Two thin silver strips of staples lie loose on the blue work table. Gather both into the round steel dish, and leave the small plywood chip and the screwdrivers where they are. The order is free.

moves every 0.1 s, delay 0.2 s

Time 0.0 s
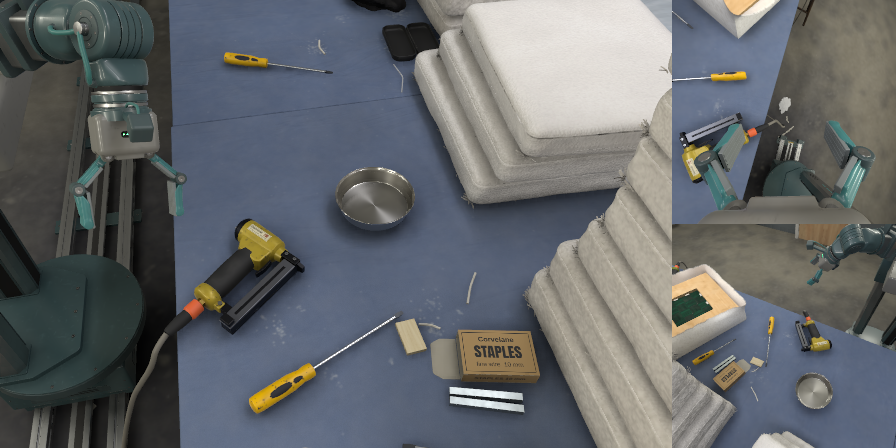C548 R435636372504581441416471454096e411596417

hold
R508502498501505495500
R520506495502512488500
R534511491504523478500
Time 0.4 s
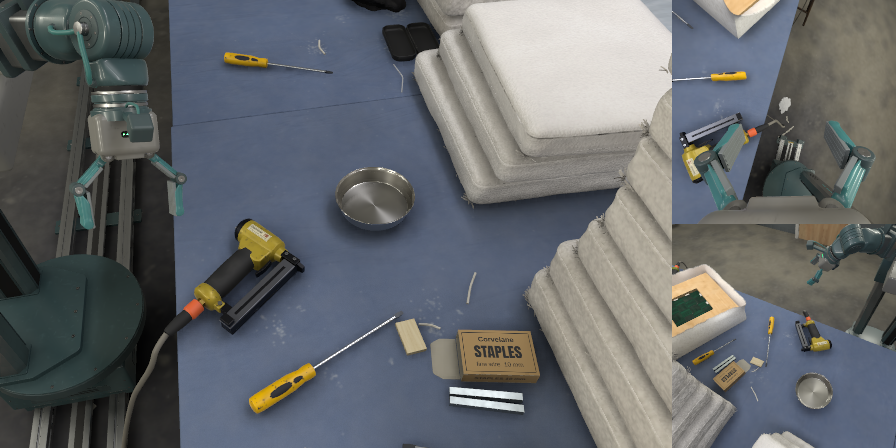C548 R435636372504581442416471454096e411596417

R545515488507533469500
R550516487510541462500
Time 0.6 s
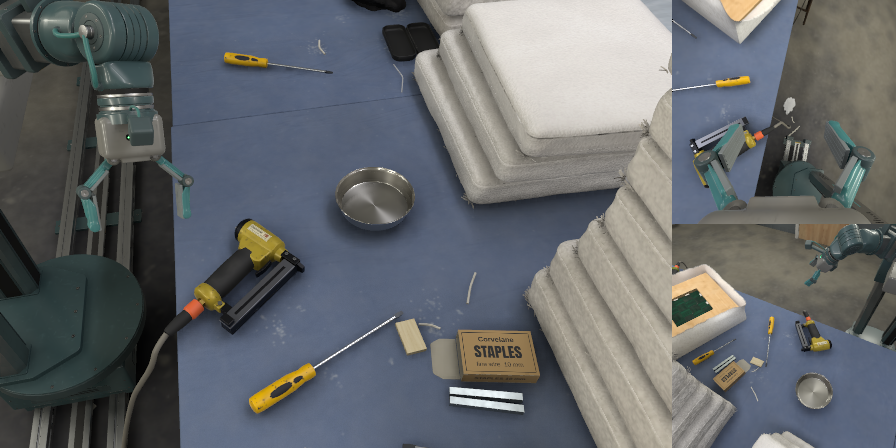C548 R438637371505581442411478460096e413597416

R551516487512547458500
R549516488515551457500
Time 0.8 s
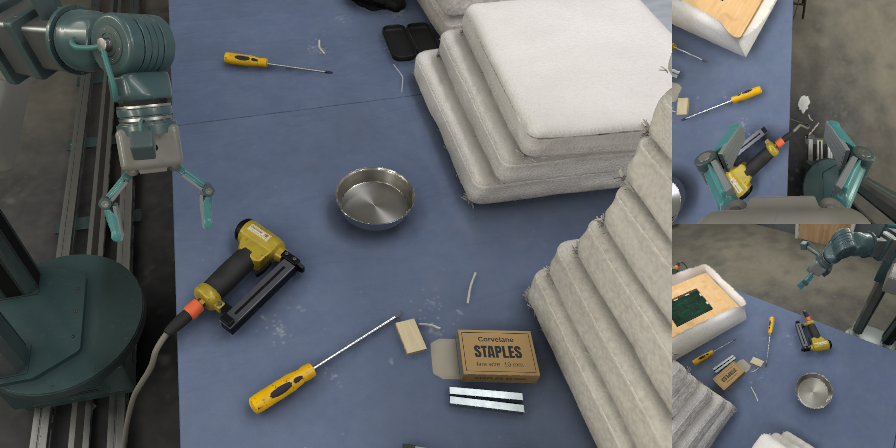C548 R446640369509582444402496479096e418598414

R546515489517553456460
R543514489519554457460
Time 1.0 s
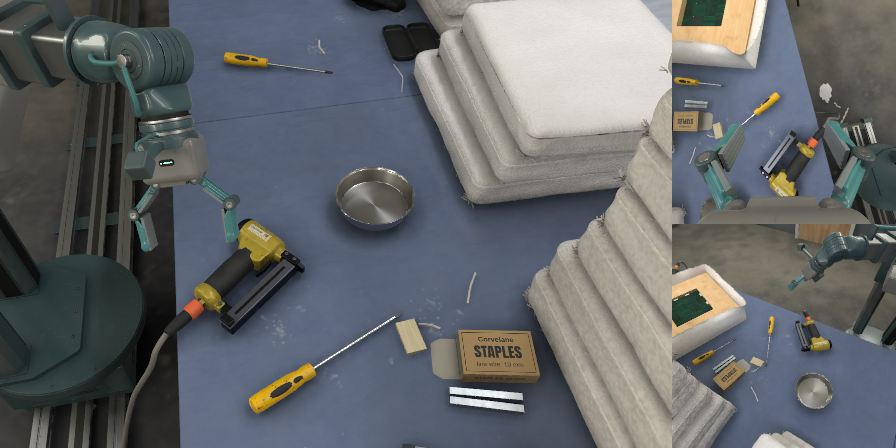C548 R455643367514583447402521506096e424599410

R540514490520554458460
R539513490522554460460
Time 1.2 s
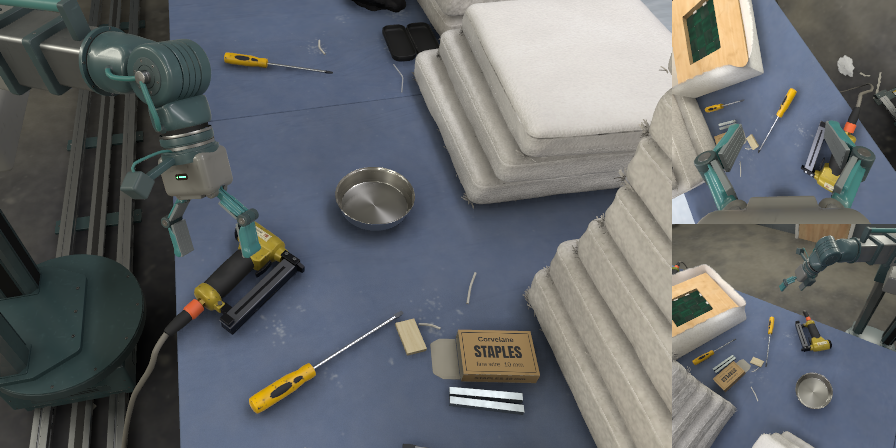C548 R462645365520584450417542537096e429601407

R538513491524554461460
R537513491526555463462
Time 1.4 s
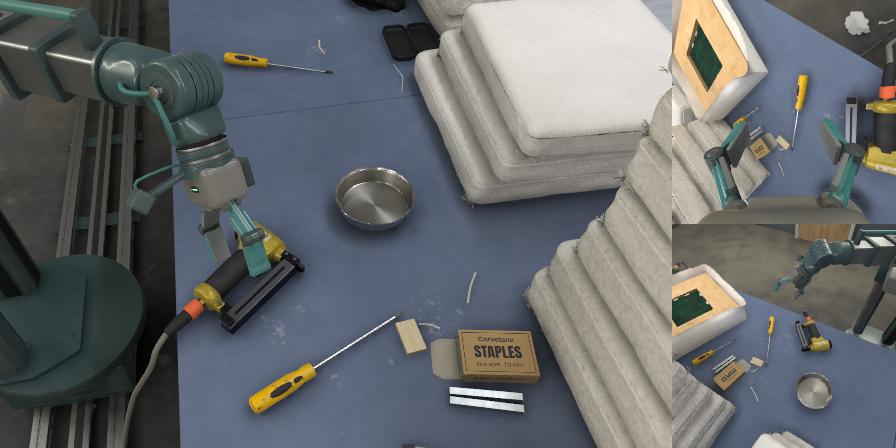C548 R469647364525585453445552565081e433602403

R536513491528555464500
R535513492530555465500
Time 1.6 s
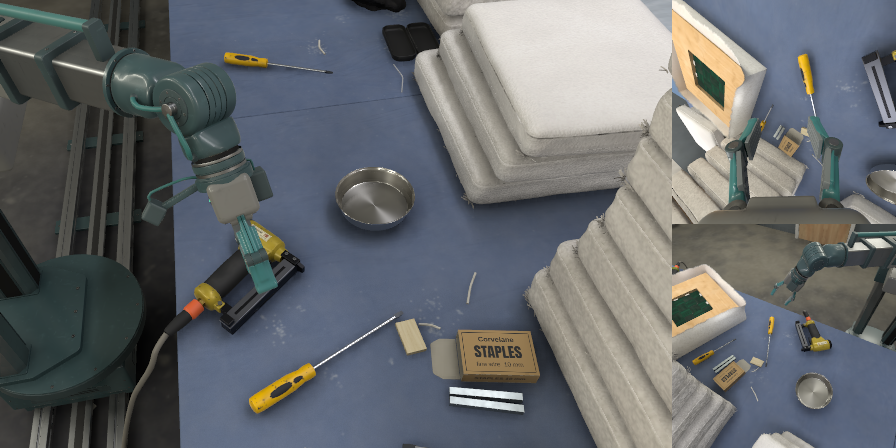C548 R476650362529585456480550584053e436604400

R535513492531555467500
R534513492532555468500
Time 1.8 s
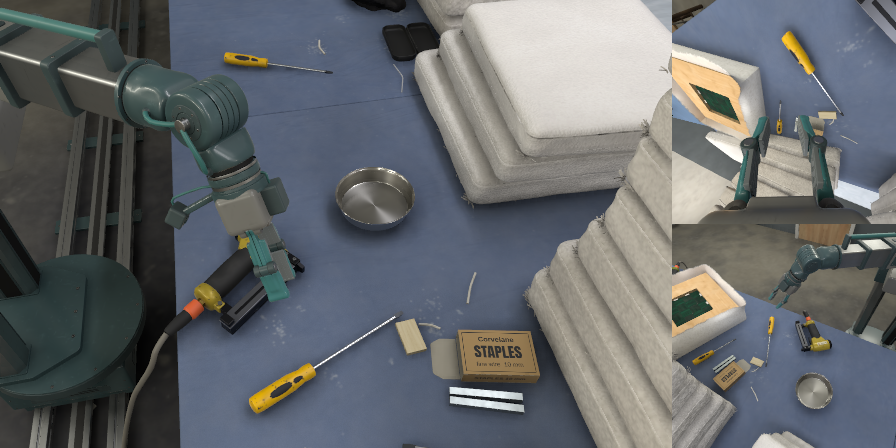C548 R482652361534585460517536592036e440606397

R535513491534555470500
R534514491535555471500
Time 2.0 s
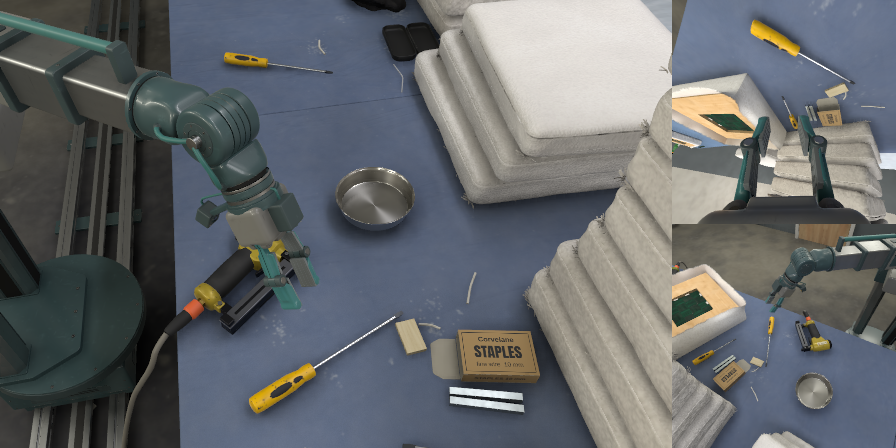C548 R487654359538585464551514585036e444607393

R535514492536554472500
R535514492537554474500
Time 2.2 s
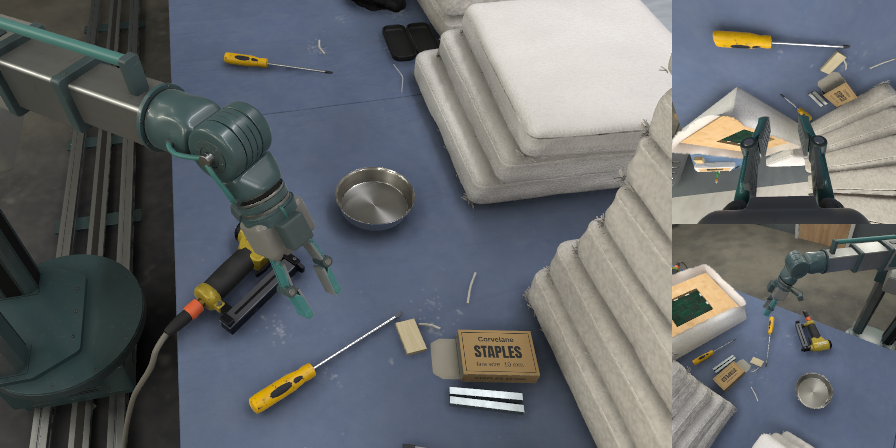C548 R493656358542585468575488565036e447609390

R536515492539554476500
R536516491541554477500
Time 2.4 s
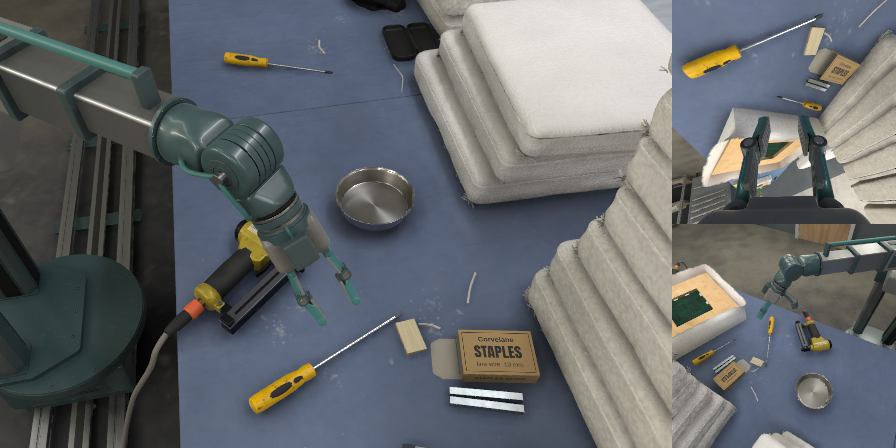C548 R499659356546584472587464534036e451612386

R537517491542554479500
R538518491542554480500
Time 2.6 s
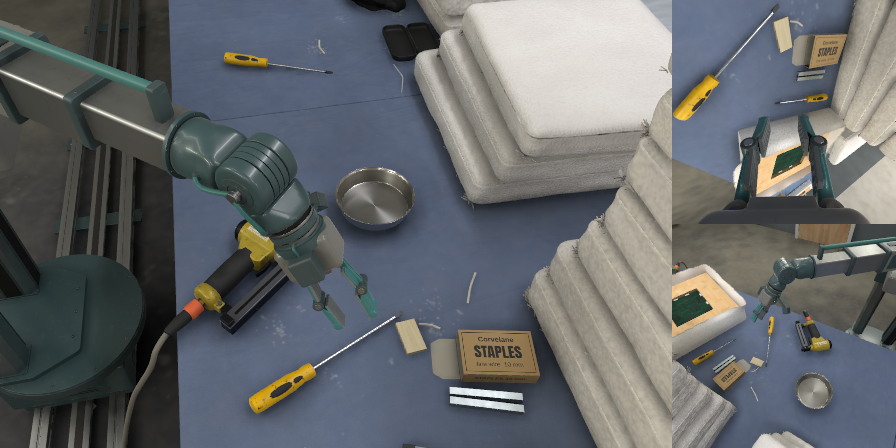C548 R505661355549584476586449497036e455614383

R539520491543553482500
R542522490544552484500
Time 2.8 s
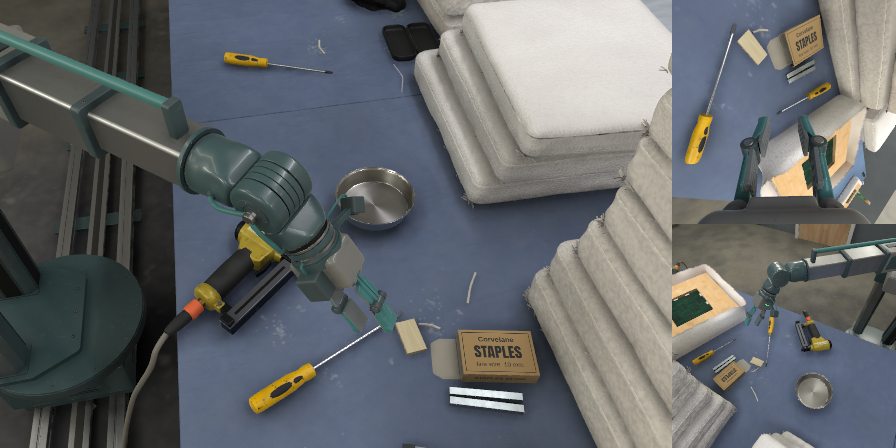C548 R511664354553583480572444459036e459617379

R543524489544551485500
R543525490541546488500
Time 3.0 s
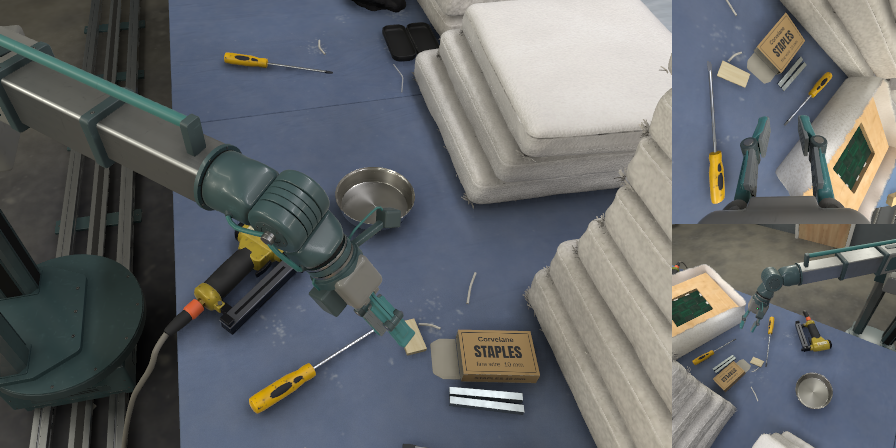C548 R518668352556582484549452427036e464620376

R539525491535539490500
R537527492526528494500
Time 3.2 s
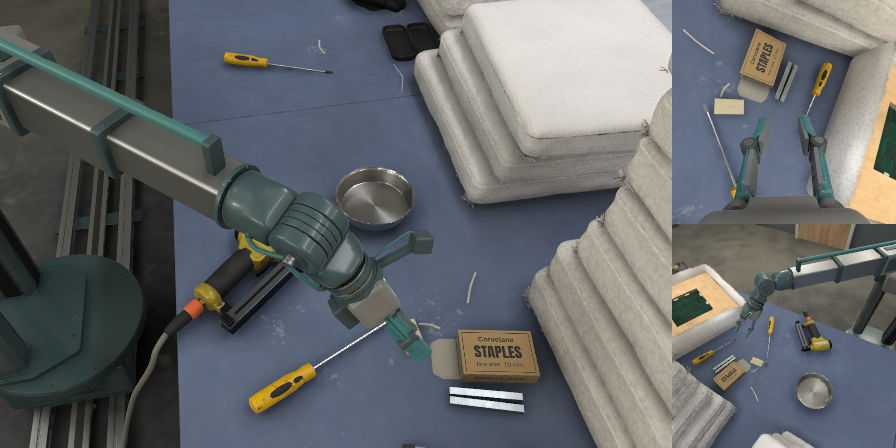C548 R525672350558580488521471407036e470624371

R535530493516516496500
R531530494
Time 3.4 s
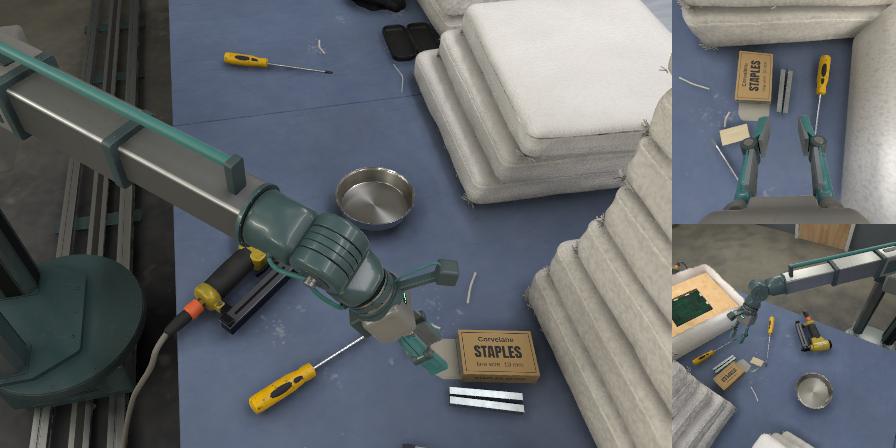C548 R532676349560579491499490401036e475628368

R524527495
R515519497
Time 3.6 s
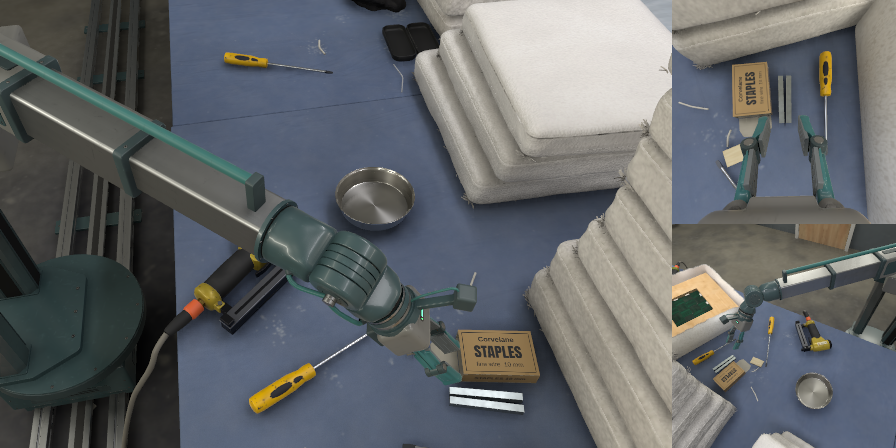C548 R538681348561579493490499401036e481633365

R507510499500500500500
hold
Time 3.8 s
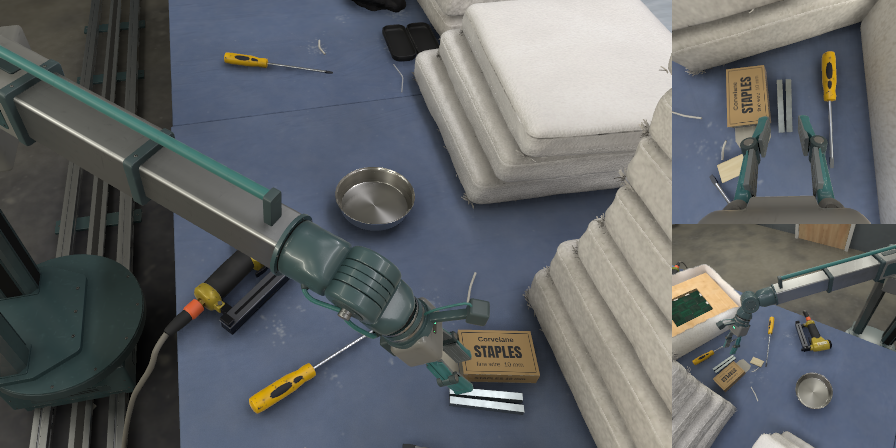C548 R542685347561579493489500401036e485637364

hold
hold
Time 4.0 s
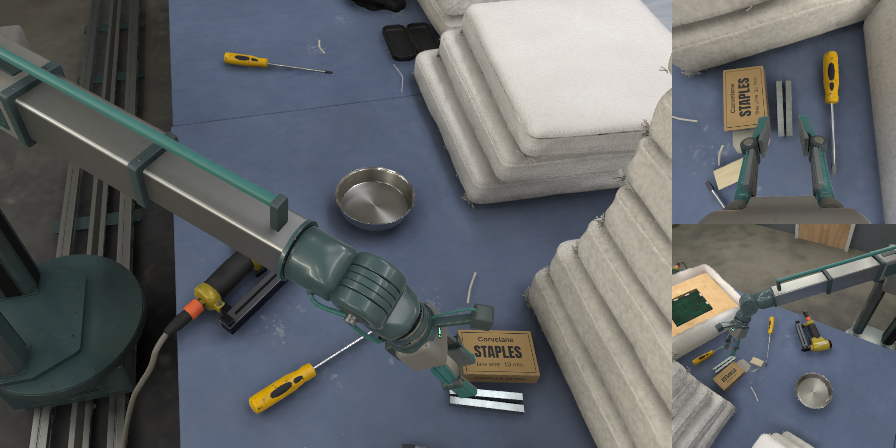C548 R543687346561579493489500401036e487640364

R506510498
R513520496
R520529496
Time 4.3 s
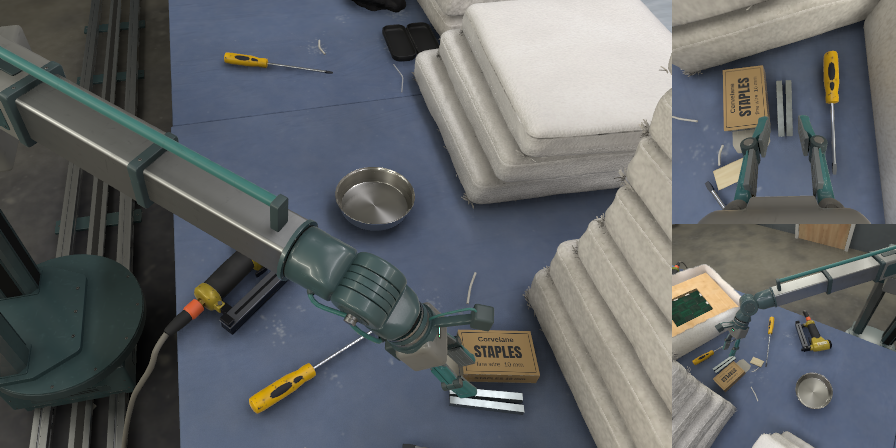C548 R543687347561579493489500401036e487640364

R523531496
R521528497
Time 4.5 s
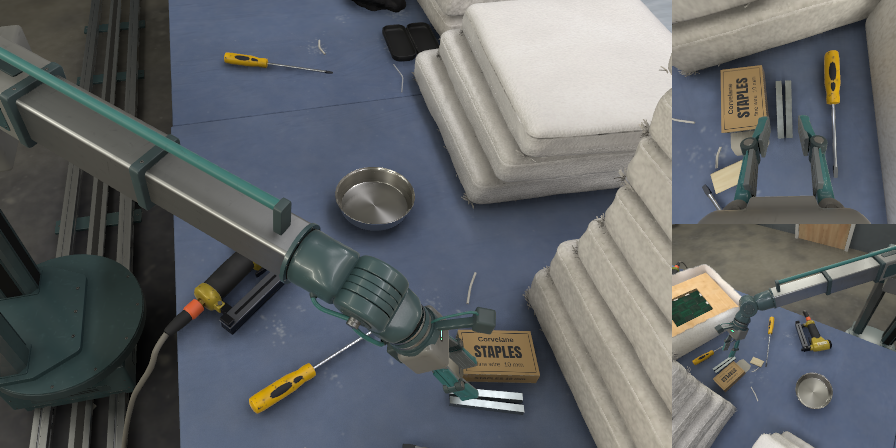C548 R544690346561579493489500401036e488642363

R518523498
R512516499
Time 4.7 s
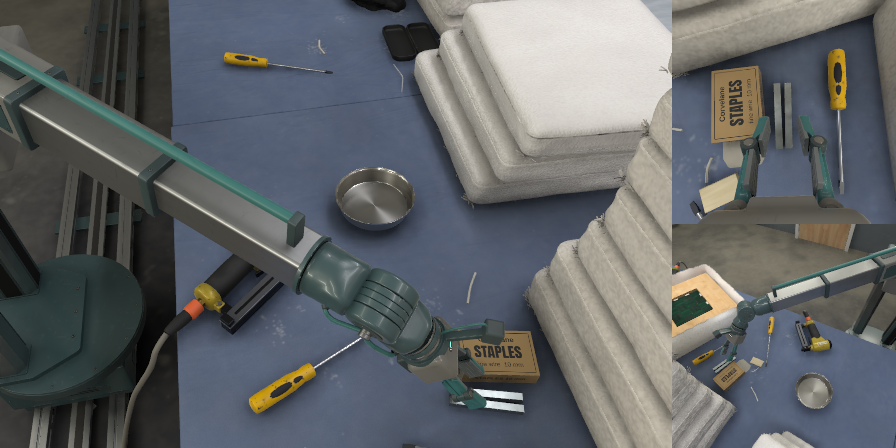C548 R548695345561579493489500401036e492647362

R508509500500500500464
R504504500
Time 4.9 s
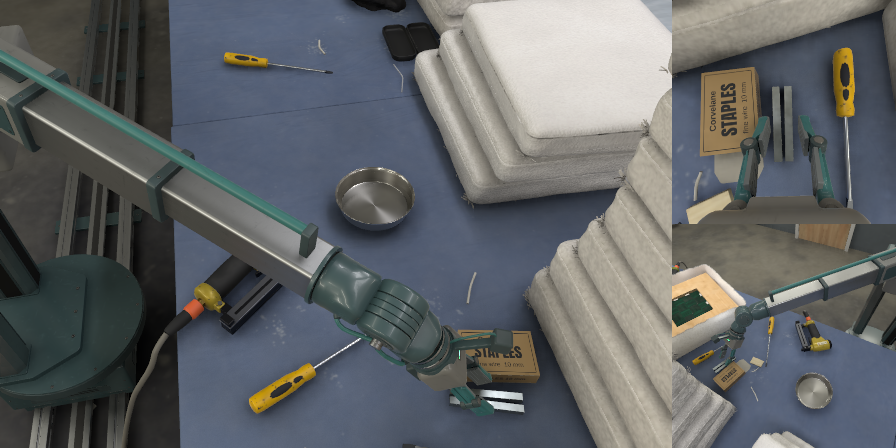C548 R551699345561579493489500401036e495651362

R503502500
hold
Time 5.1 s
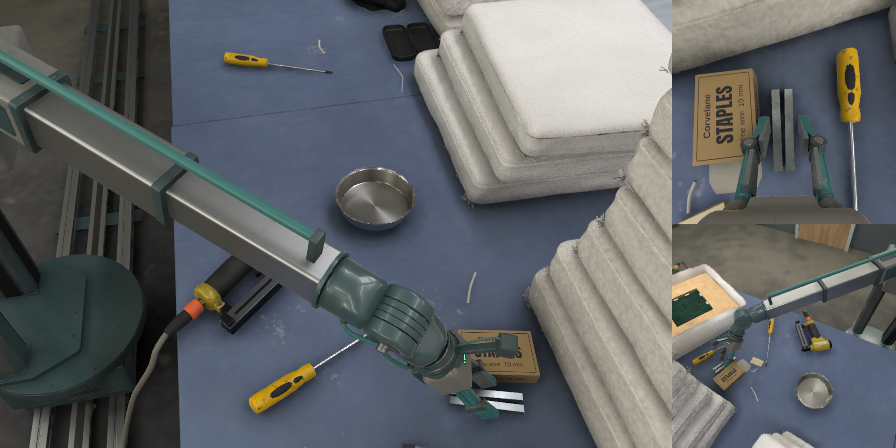C548 R553701345561579493489500401036e497652361

hold
hold
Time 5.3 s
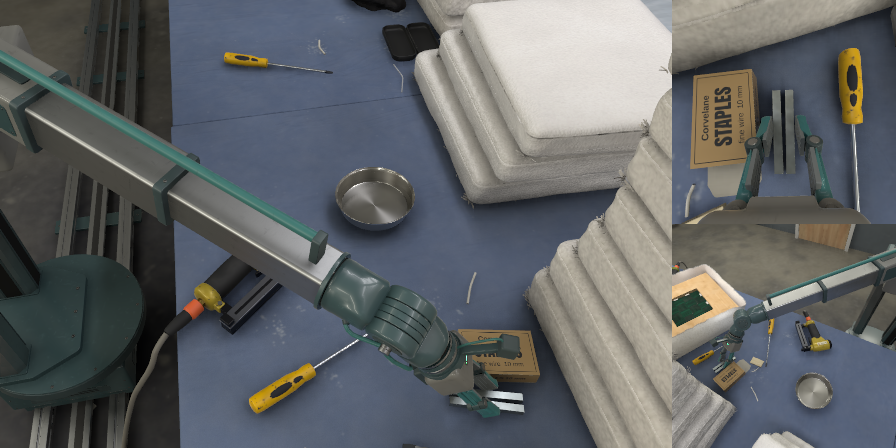C548 R554702345561579493489500401023e498653361

hold
hold
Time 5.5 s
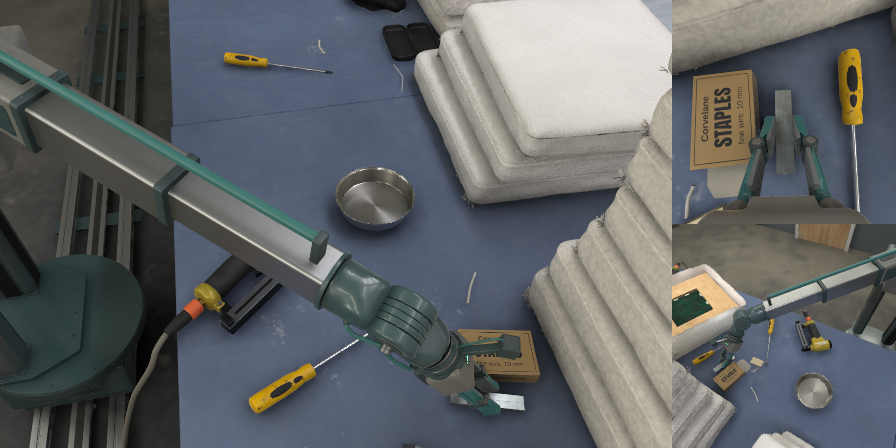C548 R554702345561579493489500401022e498653361

hold
hold
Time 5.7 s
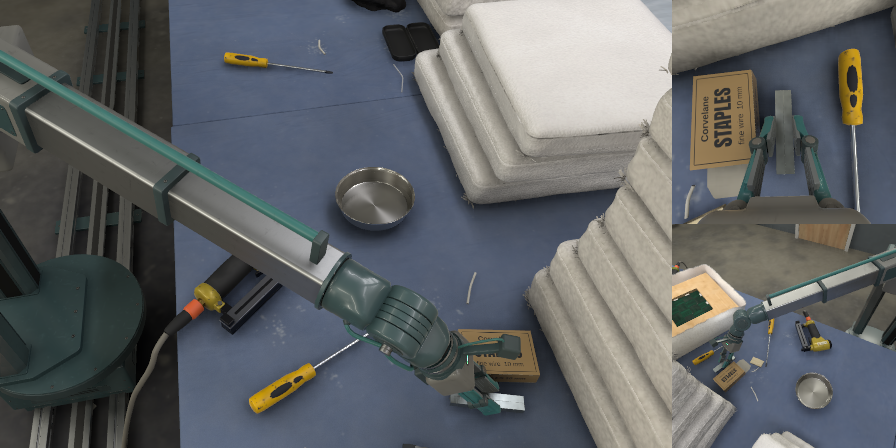C548 R554702345561579493489500401021e498653361

R500491500
R499480500
R498464504
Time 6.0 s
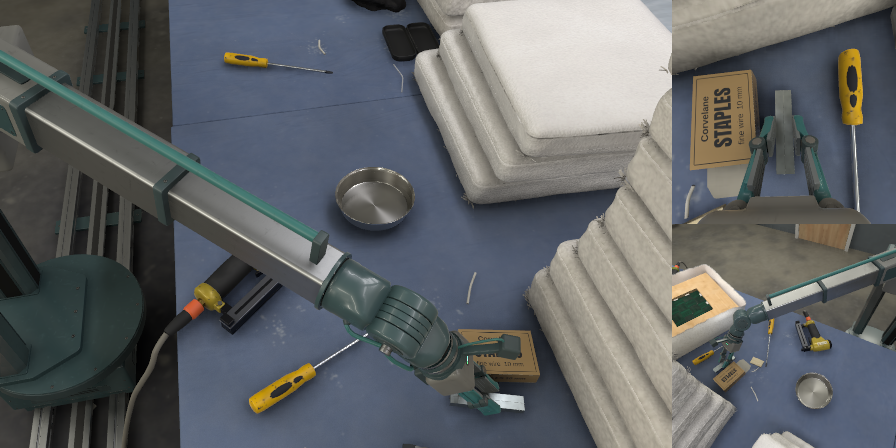C548 R554702345561579493489500401021e498653361

R495454511
R490452526
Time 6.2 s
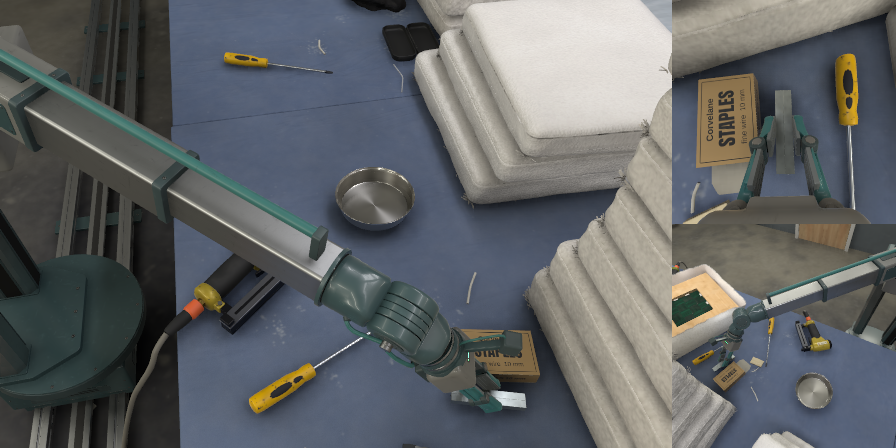C548 R554698345561579493489500401021e498651361

R485457540500499500500
R480467552500498500500
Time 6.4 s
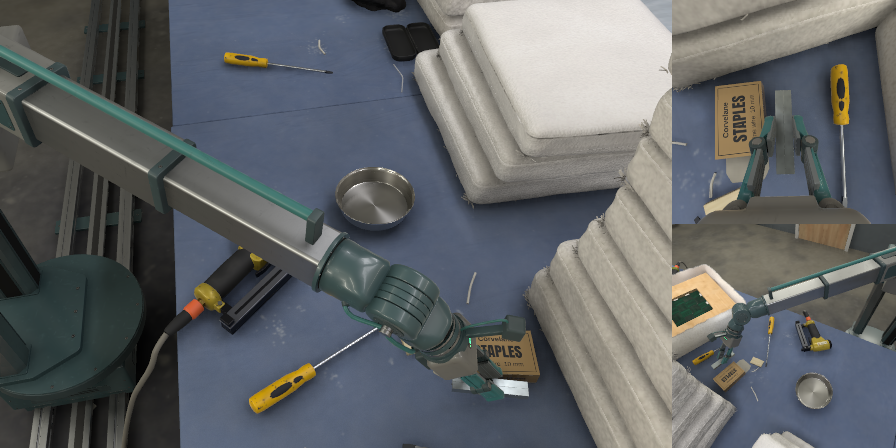C548 R553690347561579493489500401021e497644362

R478475559
R476484563500498500500
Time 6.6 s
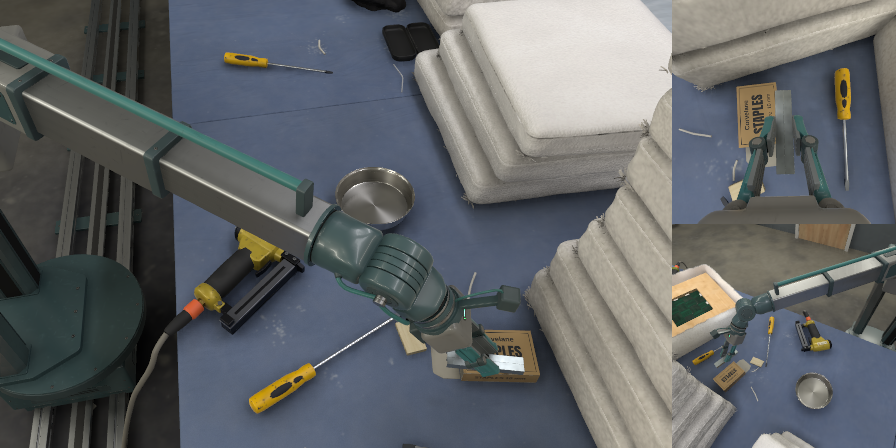C548 R550683354561579493490500401021e495637368

R475489564500498500500
R475493565500498500500
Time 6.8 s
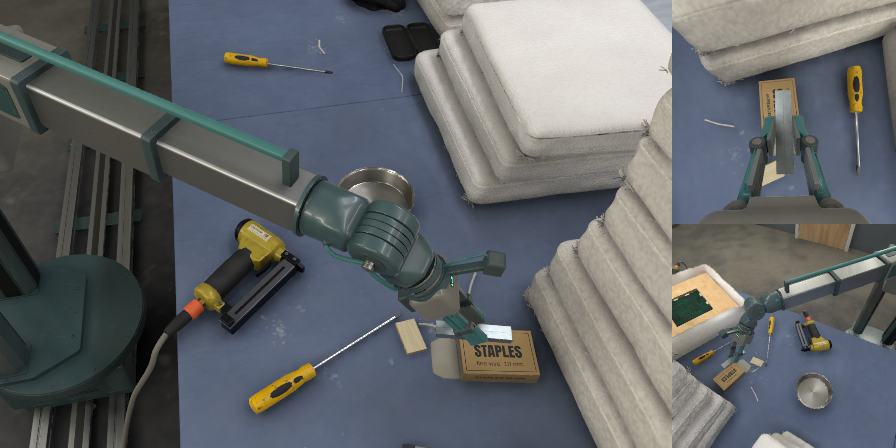C548 R546679364561579494491500400021e491633376

R475495565501498500500
R475498565501498500500
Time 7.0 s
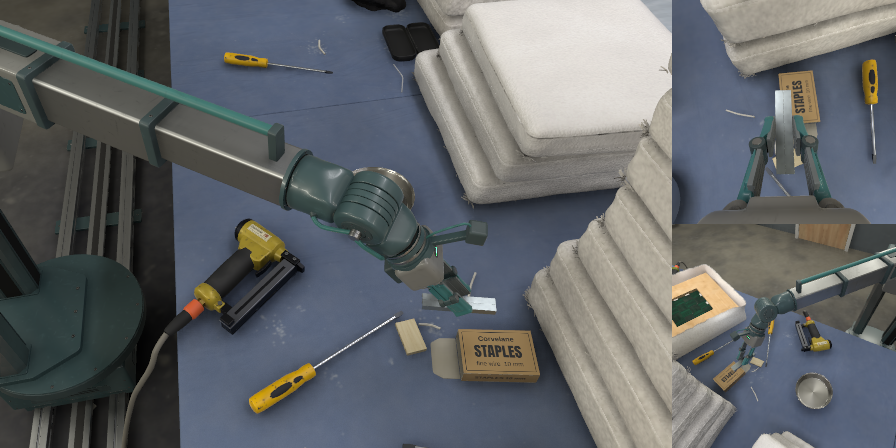C548 R542677374561579495492500400021e486631386

R475500565500497500500
R475502565500497500500
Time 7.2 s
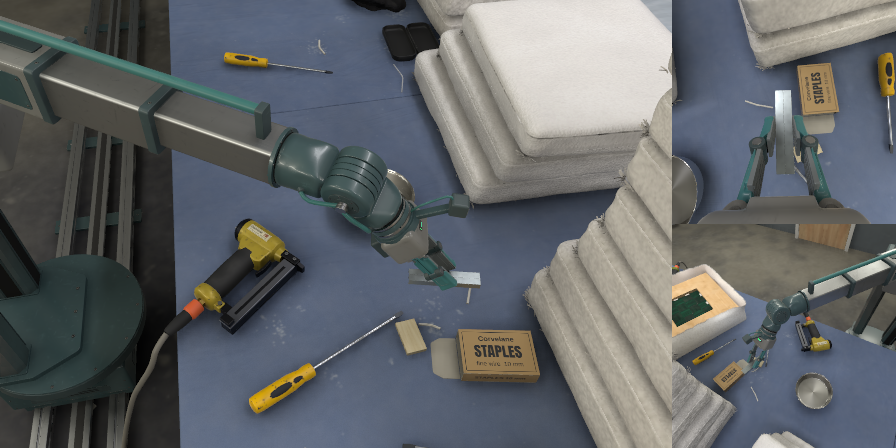C548 R538676385562579495493500400021e481630395

R475503565500496500500
R475505565500496500500
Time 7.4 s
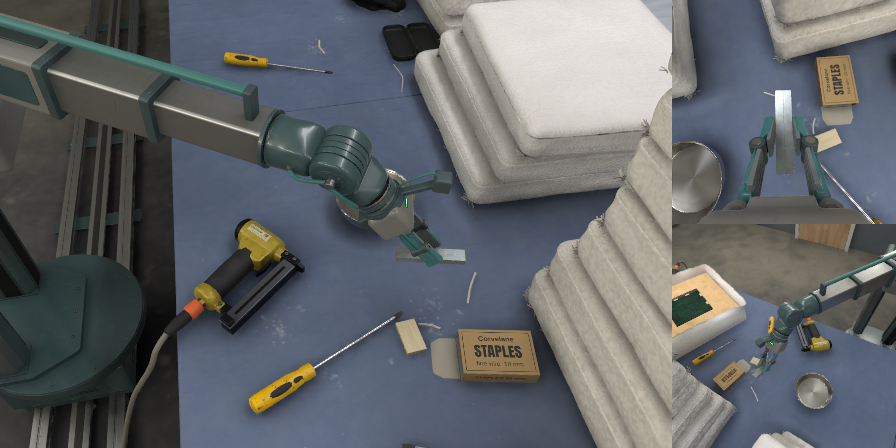C548 R534676396562579496494500400021e477630405

R475507565500496500500
R475509565500496500500
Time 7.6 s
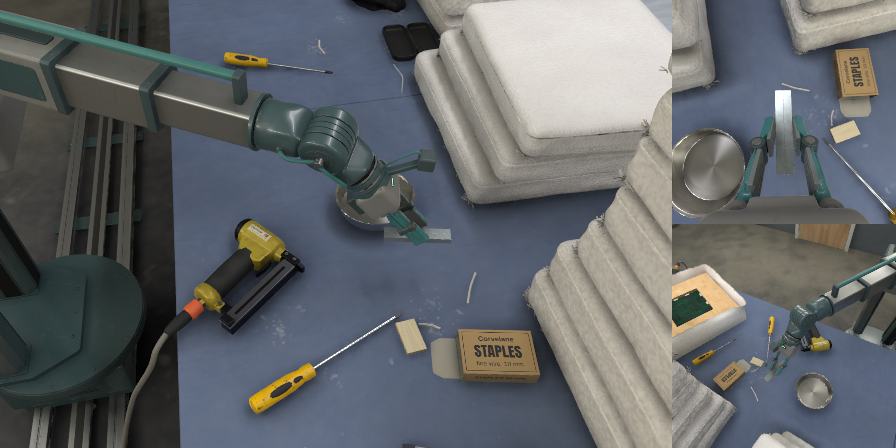C548 R530677407562579497496500400021e472630414

R475511564501495500500
R477513559501495500500
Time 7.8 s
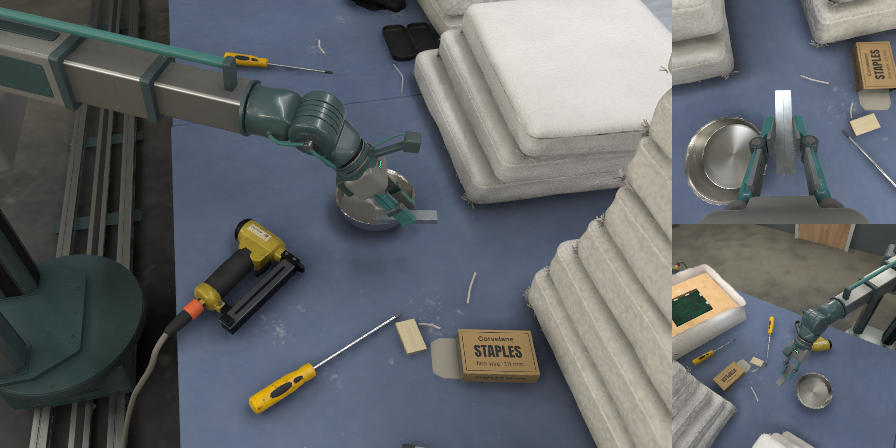C548 R525678418562579499499499400021e467631423

R480515551501495500500
R485517538500496500500
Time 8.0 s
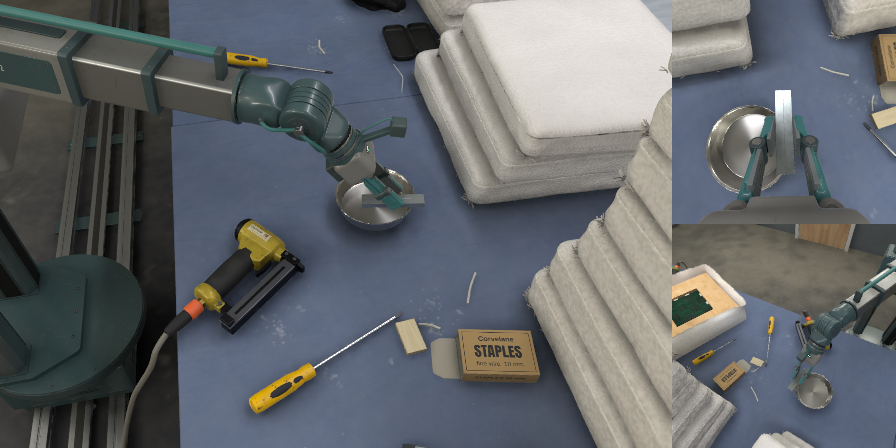C548 R521680429562579500501500400021e463633432

R490518525500496500500
R495513513
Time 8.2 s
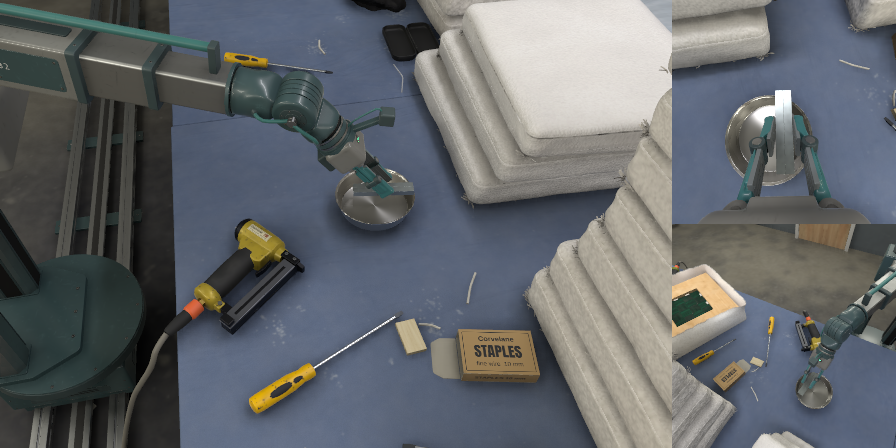C548 R518683437562579502504500400021e459635439

R498507505
hold
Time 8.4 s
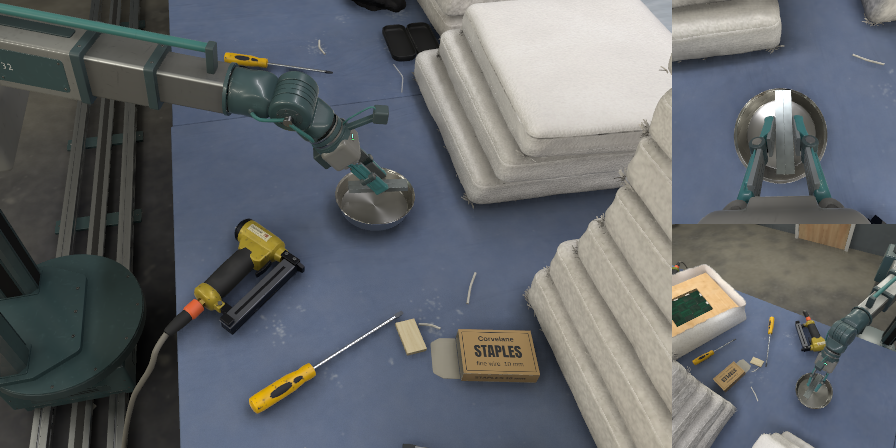C548 R516686441562578503506500400021e457637443

hold
hold
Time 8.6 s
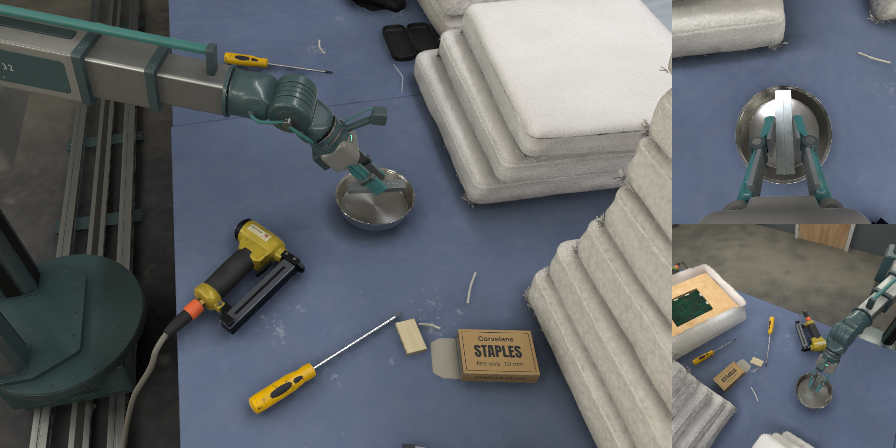C548 R516687442562578504507500400021e456639443

hold
R500508501
R500516502
R500523502
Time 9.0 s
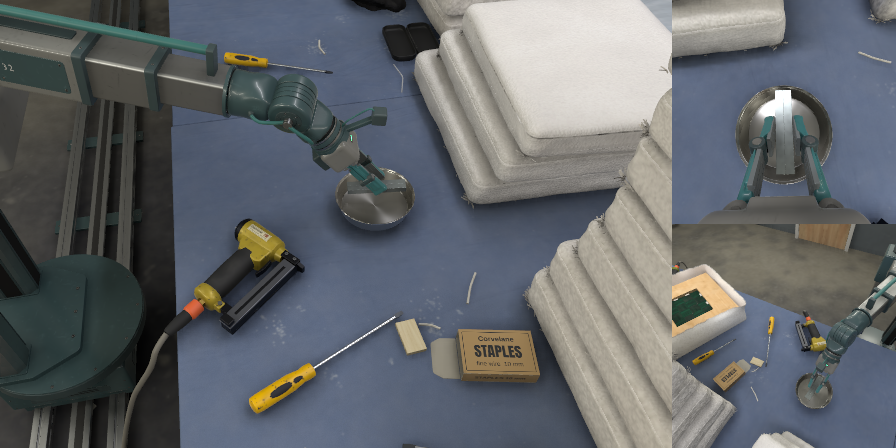C548 R516687442562579504507500400021e456639443

R500525502
R500522501
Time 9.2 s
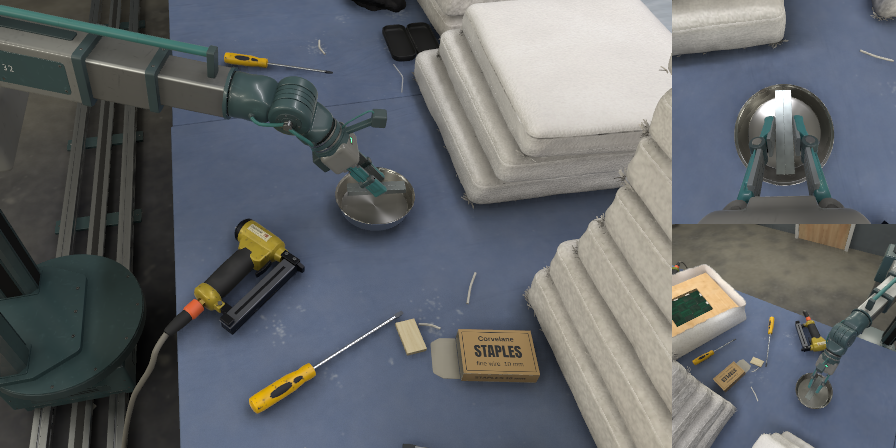C548 R516689442562579504507500400021e457641444

R500517500
R500511500
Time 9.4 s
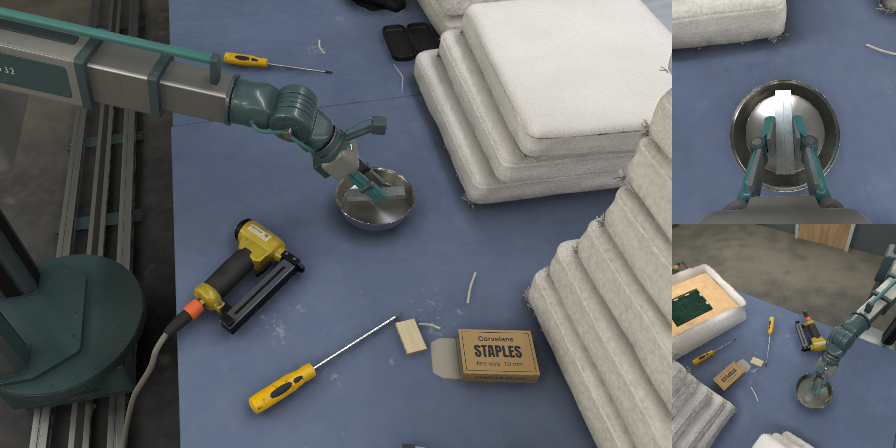C548 R516693442562578504507500400021e457644444

R500507500
R500504500
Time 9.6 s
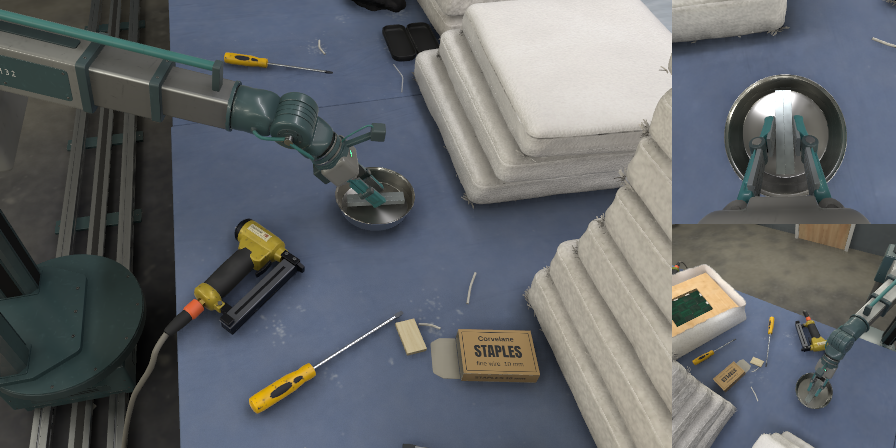C548 R516696443562578504507500400021e457647444

hold
hold
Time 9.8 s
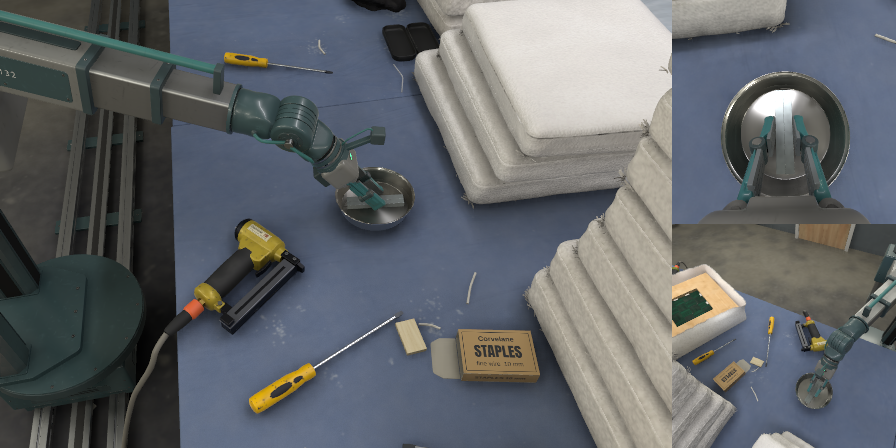C548 R516698443562578504507500400021e457648444

R500500500500500500510
hold
hold
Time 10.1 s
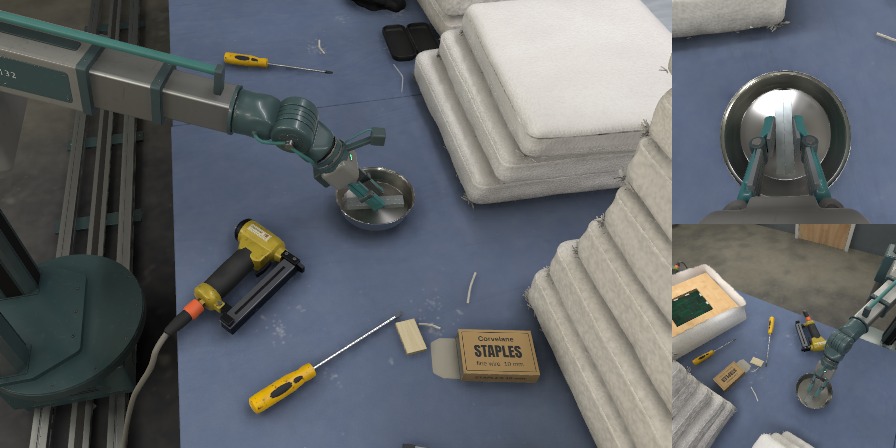C548 R516698443562579504507500400021e457648444

hold
R500499500
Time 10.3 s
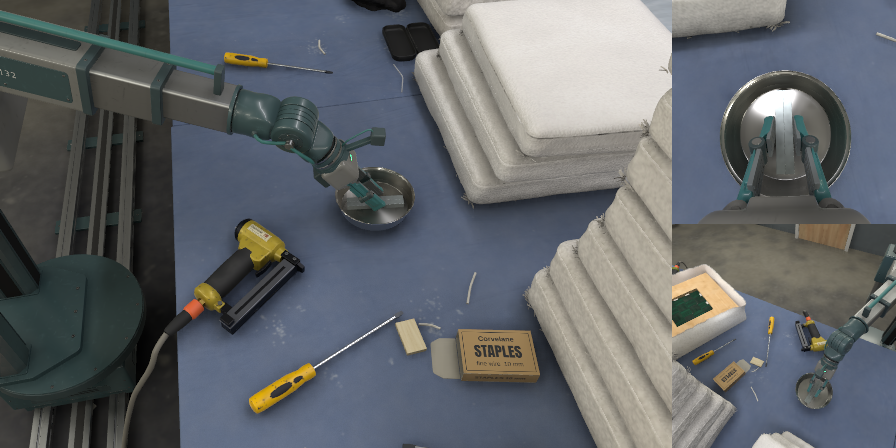C548 R516698443562579504507500400025e457648444

R500492500
R499482500500500501500
